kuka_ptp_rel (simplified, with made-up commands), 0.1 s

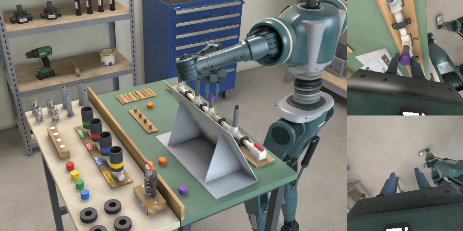R joints 93 97 -112 133 -103 77 -37, 269 -380 151, -1 0 -100, -96 27 1, 50. L joints 63 56 -86 127 72 -96 27, 303 233 121, -14 16 -98, -70 -71 -1, 30. Torso joints 489. Base. Camera -743 1464 997, 62 -59 -52, -69 -73 1

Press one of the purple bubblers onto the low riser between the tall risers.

R: PTP_REL {A1 0.02, A2 -0.07, A3 0.02, A4 -0.01, A5 0.03, A6 0.04, A7 0.05}
L: PTP_REL {A1 -0.36, A2 0.02, A3 -0.21, A4 -0.02, A5 -0.44, A6 0.31, A7 0.03}
L: GRIP(0.0)
